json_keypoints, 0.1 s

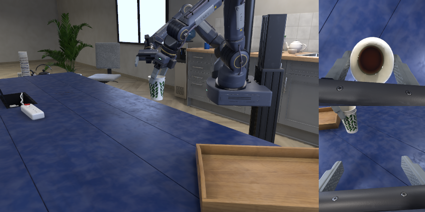R 512 148 998, -3 91 -42, 100 3 0, 100. L 416 437 970, 41 -15 -90, -34 -94 0, 68. Camera 261 1496 1172, 13 -95 -29, -99 -13 -1
{"right": {"points": [515.3, 38.9, 1048.2, 451.9, 145.9, 997.7, 572.1, 149.5, 997.6]}, "left": {"points": [366.6, 455.2, 1078.2, 400.4, 395.9, 970.2, 430.6, 478.7, 970.1]}}

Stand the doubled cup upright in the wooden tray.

{"right": {"points": [515.3, 39.5, 1047.4, 451.7, 146.3, 996.8, 571.8, 150.2, 996.7]}, "left": {"points": [335.6, 495.3, 1076.6, 378.4, 442.4, 968.7, 395.0, 527.7, 968.4]}}
